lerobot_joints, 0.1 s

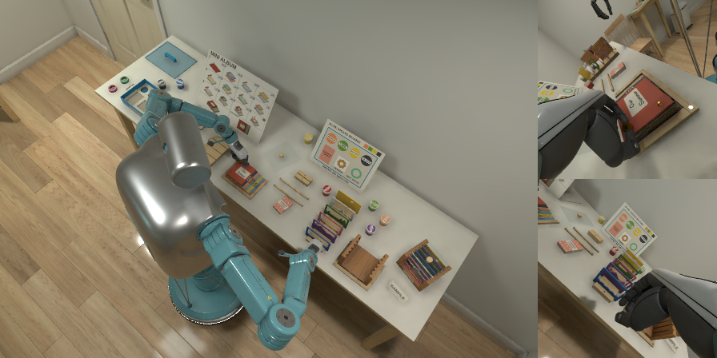R joints 34 102 -64 135 41 -28 47, 329 -361 971, 0 0 -100, 95 30 0, 11, tips 15 33 125, 22 60 126, 4 60 125. L joints 40 58 -71 103 82 -38 -42, 374 214 829, 0 1 -100, -30 95 1, 5, tips 18 -32 106, 18 -61 108, 6 -45 63. Torso joints 380. Base. Camera -90 -664 2438, 28 40 -87, 82 -57 1
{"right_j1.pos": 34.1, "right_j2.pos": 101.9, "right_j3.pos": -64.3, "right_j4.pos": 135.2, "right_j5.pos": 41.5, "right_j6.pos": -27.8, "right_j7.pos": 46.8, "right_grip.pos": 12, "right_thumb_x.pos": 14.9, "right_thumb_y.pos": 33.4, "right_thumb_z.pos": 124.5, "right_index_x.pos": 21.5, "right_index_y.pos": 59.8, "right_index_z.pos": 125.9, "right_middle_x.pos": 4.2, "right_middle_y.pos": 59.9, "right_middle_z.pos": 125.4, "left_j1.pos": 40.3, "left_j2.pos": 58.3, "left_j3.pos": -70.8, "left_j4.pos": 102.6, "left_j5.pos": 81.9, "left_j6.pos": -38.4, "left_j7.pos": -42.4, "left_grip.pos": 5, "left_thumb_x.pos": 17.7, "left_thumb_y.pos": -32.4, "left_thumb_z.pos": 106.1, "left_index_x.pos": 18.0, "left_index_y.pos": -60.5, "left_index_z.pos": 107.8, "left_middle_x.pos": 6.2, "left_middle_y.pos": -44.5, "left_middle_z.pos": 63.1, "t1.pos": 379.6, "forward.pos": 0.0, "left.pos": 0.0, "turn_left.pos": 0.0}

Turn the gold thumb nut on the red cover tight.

{"right_j1.pos": 34.1, "right_j2.pos": 101.9, "right_j3.pos": -64.3, "right_j4.pos": 135.2, "right_j5.pos": 41.7, "right_j6.pos": -27.7, "right_j7.pos": 46.6, "right_grip.pos": 12, "right_thumb_x.pos": 15.0, "right_thumb_y.pos": 32.8, "right_thumb_z.pos": 124.5, "right_index_x.pos": 21.5, "right_index_y.pos": 59.7, "right_index_z.pos": 125.9, "right_middle_x.pos": 4.3, "right_middle_y.pos": 59.7, "right_middle_z.pos": 125.3, "left_j1.pos": 45.3, "left_j2.pos": 52.5, "left_j3.pos": -71.2, "left_j4.pos": 93.0, "left_j5.pos": 97.0, "left_j6.pos": -53.8, "left_j7.pos": -72.6, "left_grip.pos": 0, "left_thumb_x.pos": 18.0, "left_thumb_y.pos": -38.2, "left_thumb_z.pos": 104.0, "left_index_x.pos": 19.0, "left_index_y.pos": -55.2, "left_index_z.pos": 104.6, "left_middle_x.pos": 6.2, "left_middle_y.pos": -44.5, "left_middle_z.pos": 63.0, "t1.pos": 379.6, "forward.pos": 0.0, "left.pos": 0.1, "turn_left.pos": 0.0}
